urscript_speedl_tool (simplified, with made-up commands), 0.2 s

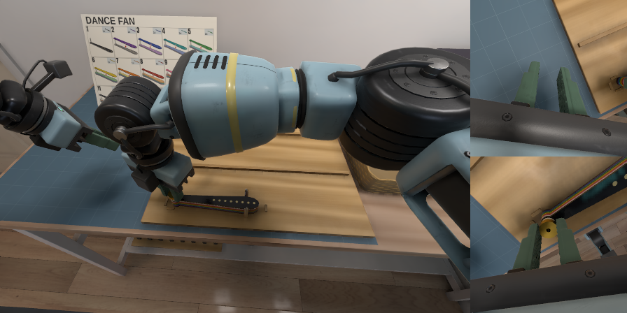R -133 368 216, 0 100 0, 90 0 -44, 21. L -279 308 309, 32 86 39, 78 0 -63, 24. Base. Camera 430, 0 76 65, 100 0 0

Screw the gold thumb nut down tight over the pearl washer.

right: speedl(in_tool([0.001, -0.001, 0.002, -0.03, 0.02, 1.66]), a=5)
right: rq_move(217)
left: speedl(in_tool([0.000, 0.000, 0.000, 0.00, 0.00, 0.00]), a=5)
left: rq_move(200)
set_base([0.000, 0.000, 0.00])
